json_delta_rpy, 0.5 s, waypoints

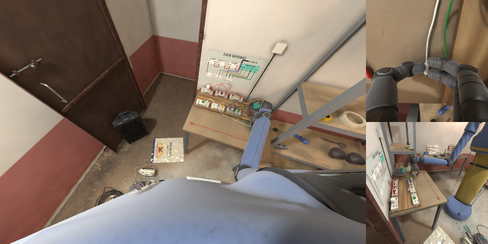R 622 -665 789, -4 -6 -100, 88 -47 -1, 3, tips 0 -15 159, 15 10 161, -15 12 161. Base. Camera 124 -13 1734, 53 -4 -84, -8 -100 0

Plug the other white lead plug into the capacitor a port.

{"arm": {"position": {"x": 3.7, "y": 7.4, "z": 43.7}, "rotation": {"roll": -0.2, "pitch": -1.2, "yaw": -1.7}, "grip": 0.00, "thumb": {"thumb_x": 0.0, "thumb_y": 8.2, "thumb_z": -4.7}, "index": {"index_x": 0.0, "index_y": -6.3, "index_z": -3.5}, "middle": {"middle_x": 0.0, "middle_y": -7.8, "middle_z": -3.6}}, "base": {"forward": 0.0, "left": 0.1, "turn_left": 0.0}}
